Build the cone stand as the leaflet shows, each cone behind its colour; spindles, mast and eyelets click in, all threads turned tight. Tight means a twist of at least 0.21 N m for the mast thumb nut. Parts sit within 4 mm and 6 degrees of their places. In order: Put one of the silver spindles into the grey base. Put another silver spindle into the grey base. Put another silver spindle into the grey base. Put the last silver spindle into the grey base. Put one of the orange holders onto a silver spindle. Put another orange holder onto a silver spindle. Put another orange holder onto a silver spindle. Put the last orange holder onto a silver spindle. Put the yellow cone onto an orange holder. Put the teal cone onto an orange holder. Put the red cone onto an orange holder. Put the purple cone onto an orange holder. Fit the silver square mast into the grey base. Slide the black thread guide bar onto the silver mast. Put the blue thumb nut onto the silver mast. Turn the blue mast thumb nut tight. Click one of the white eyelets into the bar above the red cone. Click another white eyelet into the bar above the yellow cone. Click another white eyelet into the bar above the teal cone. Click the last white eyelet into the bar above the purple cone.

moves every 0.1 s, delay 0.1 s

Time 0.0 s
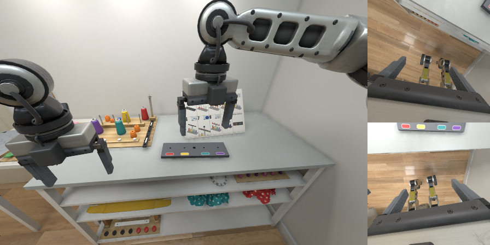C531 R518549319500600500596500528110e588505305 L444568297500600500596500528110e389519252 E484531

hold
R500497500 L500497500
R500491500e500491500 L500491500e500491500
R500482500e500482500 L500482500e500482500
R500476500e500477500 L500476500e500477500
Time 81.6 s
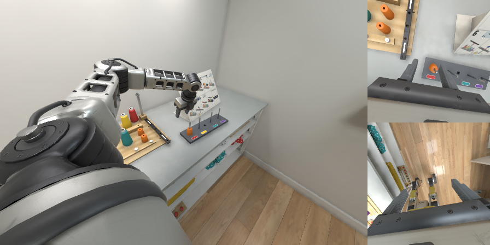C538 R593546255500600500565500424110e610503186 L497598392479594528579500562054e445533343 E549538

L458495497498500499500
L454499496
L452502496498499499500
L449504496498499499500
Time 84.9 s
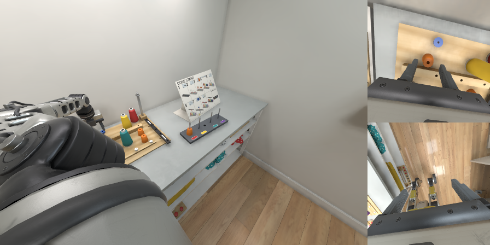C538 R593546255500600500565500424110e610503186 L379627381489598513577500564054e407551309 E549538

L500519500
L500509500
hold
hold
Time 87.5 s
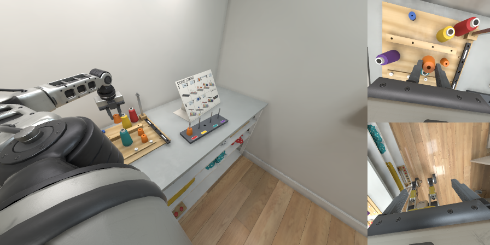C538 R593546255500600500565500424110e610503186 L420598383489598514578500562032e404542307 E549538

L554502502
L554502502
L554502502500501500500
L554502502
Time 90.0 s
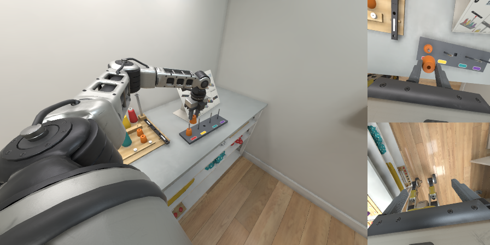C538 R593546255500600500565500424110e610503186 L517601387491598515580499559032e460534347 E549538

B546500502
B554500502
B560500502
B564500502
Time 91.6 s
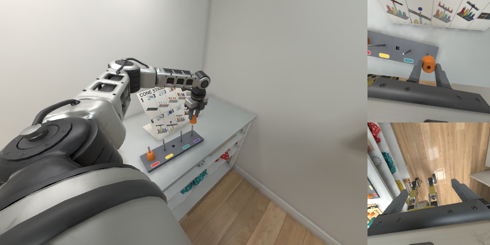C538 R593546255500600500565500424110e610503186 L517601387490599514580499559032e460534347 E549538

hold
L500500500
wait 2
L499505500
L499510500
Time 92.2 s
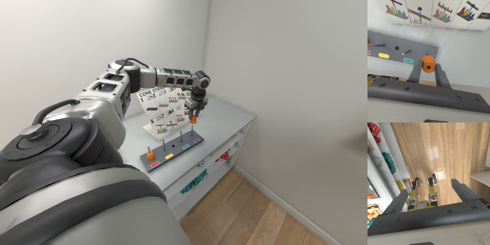C538 R593546255500600500565500424110e610503186 L517601387490599514580499559032e459534346 E549538

L498512500500500501500
L499510500
L499506500
L500502500
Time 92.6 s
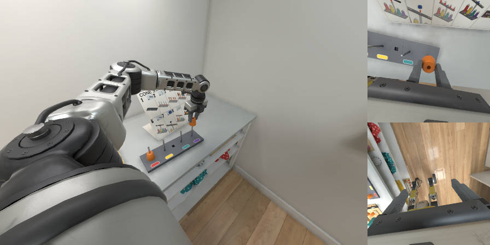C538 R593546255500600500565500424110e610503186 L516606387490598514580500559032e460535347 E549538

hold
L500500500
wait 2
L500501500
L500503501
L500504501499500500500
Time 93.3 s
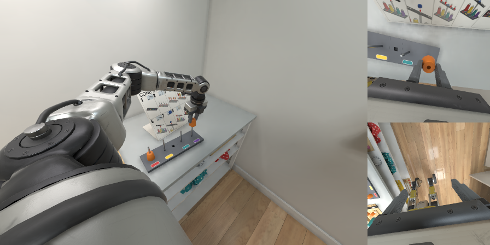C538 R593546255500600500565500424110e610503186 L516607387490598514580500559032e460536347 E549538

L500504501
L500504500
L500505500
L500504500
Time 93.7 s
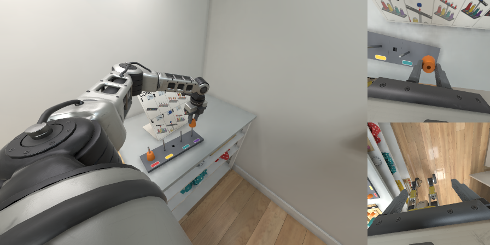C538 R593546255500600500565500424110e610503186 L516608387490599513580500559032e461536347 E549538

hold
hold
hold
L500507500
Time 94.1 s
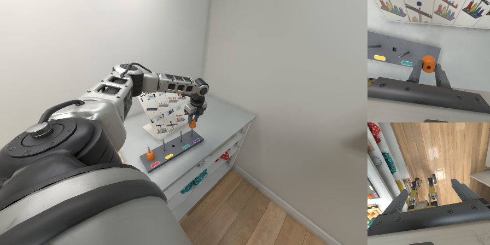C538 R593546255500600500565500424110e610503186 L516609387490599513580500559032e461536347 E549538

L500515500
L500526500
L500534500
L500535500
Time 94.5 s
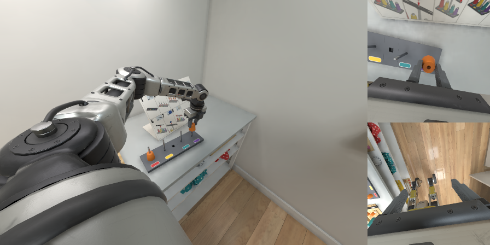C538 R593546255500600500565500424110e610503186 L516618387489599513580501559032e462539347 E549538

L500530500
L500521500e507506500
L500512500
L500505500
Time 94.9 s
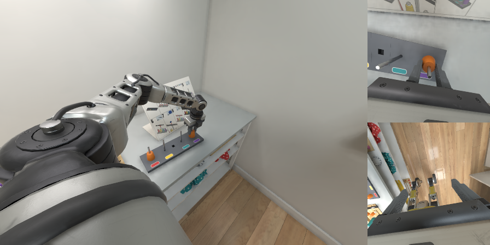C538 R593546255500600500565500424110e610503186 L516629388490599513580500559032e466544347 E549538

hold
L500500500
hold
L500500500500500500522
hold
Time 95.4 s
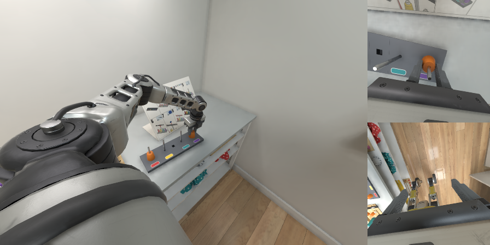C538 R593546255500600500565500424110e610503186 L516630387490599513580500559032e466544347 E549538

hold
hold
L500498500
L500491500500501500500
L500481500
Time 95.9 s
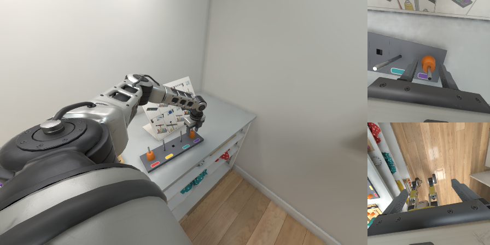C538 R593546255500600500565500424110e610503186 L516629387490599513581500559054e465543347 E549538

L500469500499503499500
L498461499498505499500
L492462499498505499500
L484468499498504499500
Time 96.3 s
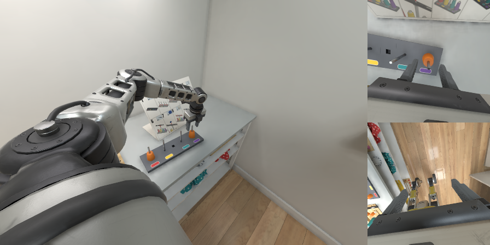C538 R593546255500600500565500424110e610503186 L516615387492599513584500555054e459538346 E549538

L472477499498504500500
L463484499497505500500
L455490499497506499500
L451493499497506499500
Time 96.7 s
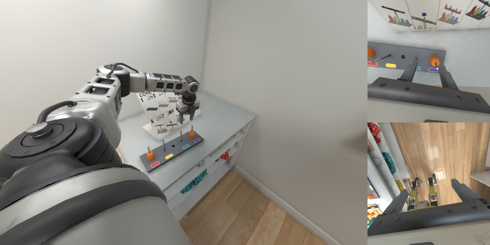C538 R593546255500600500565500424110e610503186 L503606387493599510587501549054e444536343 E549538

L450495498497506499500
L451495498498506499500
L451495499498506499500
L454495499498505499500
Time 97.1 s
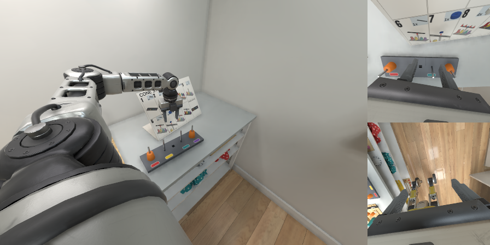C538 R593546255500600500565500424110e610503186 L481603386496600507591501540054e428537334 E549538

L465496499498504500500
L477497499498503500500
L489499500
hold
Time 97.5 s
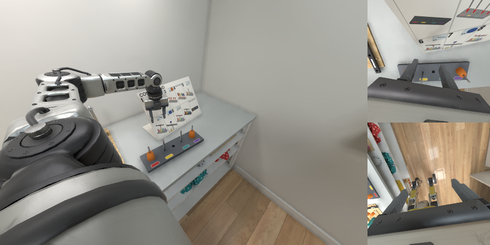C538 R593546255500600500565500424110e610503186 L469602385498600505594501535054e422537330 E549538

hold
L501500500
B500500501
B500500508
B500500522
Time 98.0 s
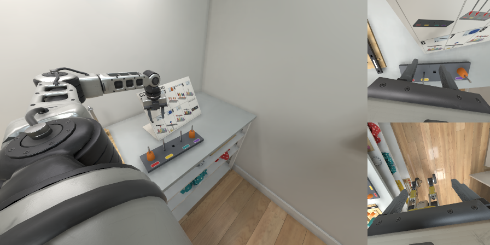C538 R593546255500600500565500424110e610503187 L468602385497600504594501535054e421537329 E549538

L499500500 B500500539
R499500501 L498500500 B500500553
L498500500 B500500563
B500500568
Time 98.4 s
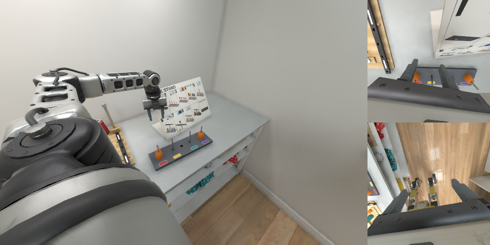C538 R593546255500600500566500424110e611503189 L467602385497600504594501535054e419537327 E549538

R500500501 B500500570
L500500500 B500500567
B500500561
B500500550
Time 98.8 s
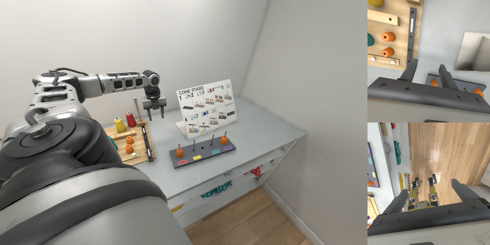C538 R593546256500600500565500424110e610503186 L467602385498600504594501535054e421537329 E549538

R500500499 B500500536
L501500500 B500500520
R501500499 L502500500
R501500499 L502500500
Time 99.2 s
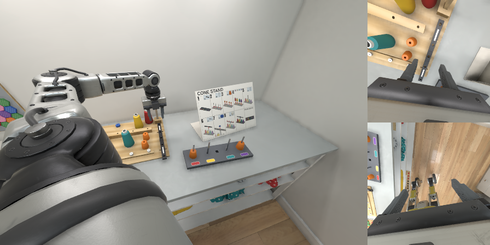C538 R593546255500600500565500424110e610503186 L467602385498600504594501535054e422537329 E549538

hold
hold
hold
L494502500500501500500
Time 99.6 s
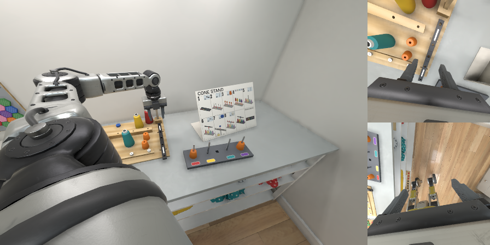C538 R593546255500600500565500424110e610503186 L468602385497600504594501535054e422537329 E549538

L486503499499502499500
L475506499498504499500
L468507499498505499500
L466508498498505499500
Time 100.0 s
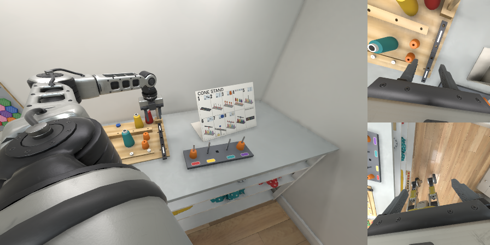C538 R593546255500600500565500424110e610503186 L460604385499600503595501531054e418537326 E549538

L467508498498505499500
L474507498499504499500
L482504499499503500500
L492501500
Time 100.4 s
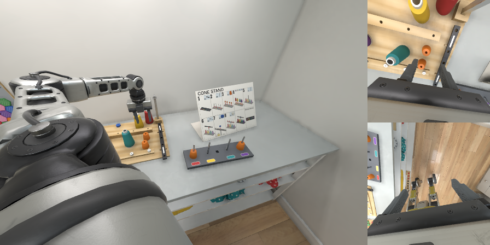C538 R593546255500600500565500424110e610503186 L449607384500600500597500526054e414537322 E549538

L498500500
L500500500
hold
hold
L500508500
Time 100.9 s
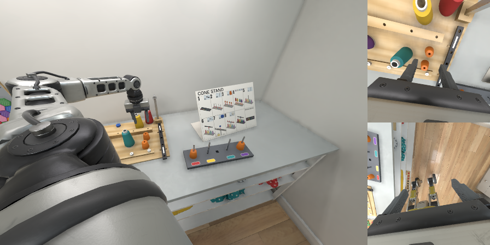C538 R593546255500600500565500424110e610503186 L446607384500600500597500524054e414537322 E549538

L501518500
L501530500
L501538500
L501541500
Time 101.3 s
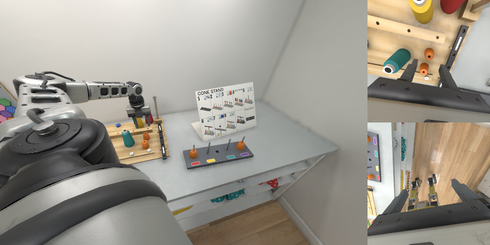C538 R593546255500600500565500424110e610503186 L447619384500600500597500524054e417537324 E549538

L501538500
L501529500
L500519500
L500509500
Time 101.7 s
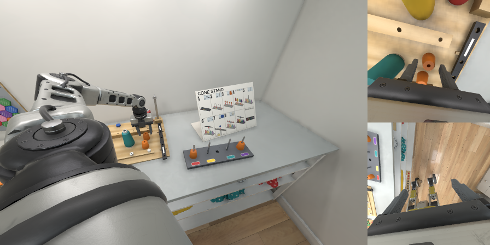C538 R593546255500600500565500424110e610503186 L447631384500600500597500524054e421538328 E549538

hold
hold
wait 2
L500500500500500500460
L500500500500500500460
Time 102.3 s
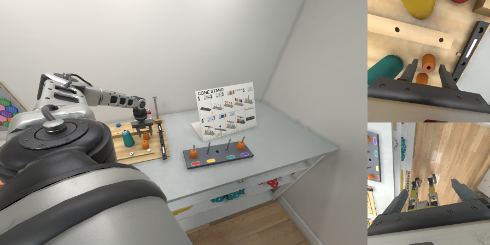C538 R593546255500600500565500424110e610503186 L447632384500600500597500524053e422538329 E549538

L500500500500500500460
hold
L500495500
L501485500
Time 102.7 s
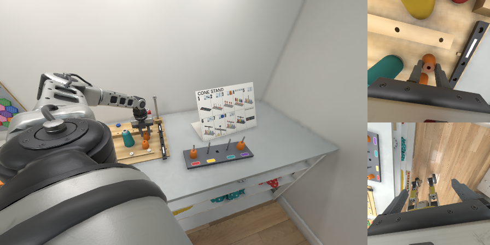C538 R593546255500600500565500424110e610503186 L447632384500600500597500524031e422538329 E549538

L505475499
L510470497
L518469496
L527471495
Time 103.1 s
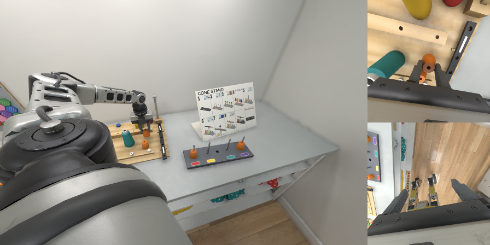C538 R593546255500600500565500424110e610503186 L450621384500600500597500524031e418537326 E549538

L536475493
L543480491500501500500
L547484490
L551488489
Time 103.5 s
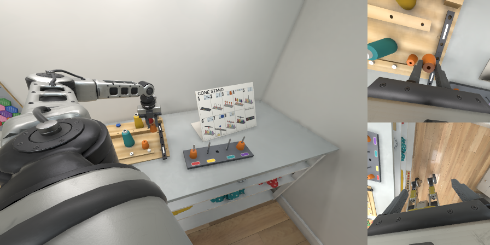C538 R593546255500600500565500424110e610503186 L466611380500600500597500524031e421537329 E549538

L553492489
L553495489
L553496489500501499500e529499520
Re500498500 L553496488e533496519
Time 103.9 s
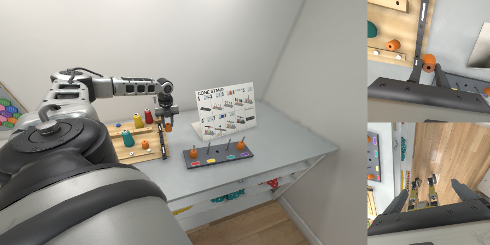C538 R593546255500600500565500424110e610502186 L489608376500600500597500523031e432537337 E549538

L554495488
L554495489
L553496489
L553496489
